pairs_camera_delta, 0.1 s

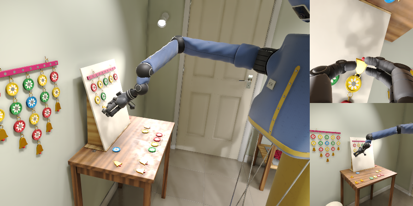R -287 41 1195, -81 46 36, -7 54 -84, 20, tips 0 -23 159, 15 17 160, -15 22 161. Base. Camera 720, 6 -94 -35

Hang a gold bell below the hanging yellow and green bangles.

position x=-9 y=+2 z=+3 rotation rx=-0.8 ry=+0.5 rz=+0.5 grip=-15 thumb thumb_x=+0 thumb_y=+8 thumb_z=-4 index index_x=+0 index_y=-5 index_z=-2 middle middle_x=+0 middle_y=-9 middle_z=-4 | base forward=+0 left=+0 turn_left=+0.0
